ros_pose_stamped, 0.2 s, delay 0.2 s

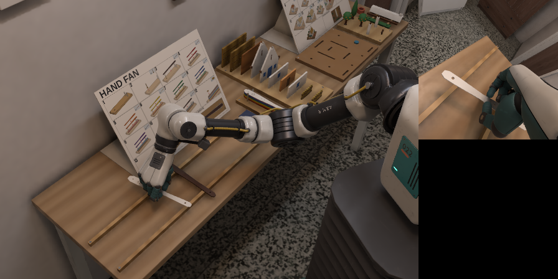R 522 -357 834, 2 -2 -100, 72 69 0, 2, tips 18 34 106, 18 58 108, 6 43 70, -10 41 62, -22 40 56. Base. Camera 659 438 1866, -23 -66 -72, -94 33 0
pose: {position: {x: 0.5221, y: -0.3567, z: 0.8345}, orientation: {x: 0.394, y: 0.919, z: -0.007, w: 0.014}}
gripper: {position: 0.0018}
thumb: {thumb_x: 0.0175, thumb_y: 0.0337, thumb_z: 0.1062}
index: {index_x: 0.0183, index_y: 0.0575, index_z: 0.1083}
middle: {middle_x: 0.0060, middle_y: 0.0434, middle_z: 0.0703}
ring: {ring_x: -0.0099, ring_y: 0.0412, ring_z: 0.0624}
little: {little_x: -0.0217, little_y: 0.0401, little_z: 0.0565}
base: {forward: 0.0000, left: 0.0000, turn_left: 0.000}

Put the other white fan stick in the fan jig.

pose: {position: {x: 0.5190, y: -0.3739, z: 0.9057}, orientation: {x: 0.194, y: 0.980, z: -0.005, w: 0.039}}
gripper: {position: 0.0006}
thumb: {thumb_x: 0.0174, thumb_y: 0.0349, thumb_z: 0.1053}
index: {index_x: 0.0186, index_y: 0.0547, index_z: 0.1069}
middle: {middle_x: 0.0058, middle_y: 0.0433, middle_z: 0.0707}
ring: {ring_x: -0.0100, ring_y: 0.0414, ring_z: 0.0623}
little: {little_x: -0.0214, little_y: 0.0401, little_z: 0.0564}
